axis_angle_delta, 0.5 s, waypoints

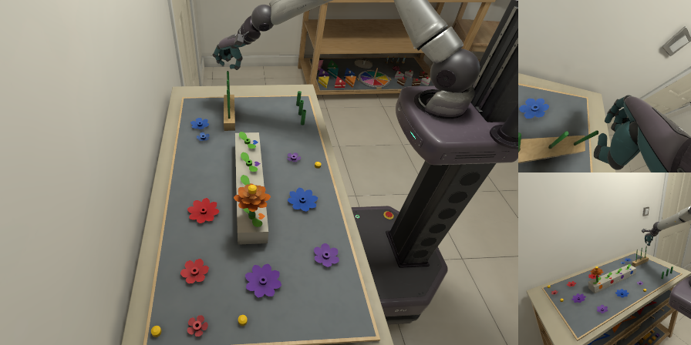R 674 -341 172, 7 -4 -100, 86 -50 8, 11, tips 17 28 106, 17 65 108, 7 43 74, -10 40 66, -21 40 59. Base. Camera 646 812 819, -6 -69 -72, -100 6 2

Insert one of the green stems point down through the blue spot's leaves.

position: 0.0 0.1 -3.5; rotation: 0.00 0.20 -0.98 0.5; gripper: 0.7; thumb: 0.0 0.2 0.0; index: 0.0 -0.2 0.0; middle: 0.0 0.0 0.0; ring: 0.0 0.0 0.1; little: 0.1 0.0 0.0
base: 0.0 0.0 0.0
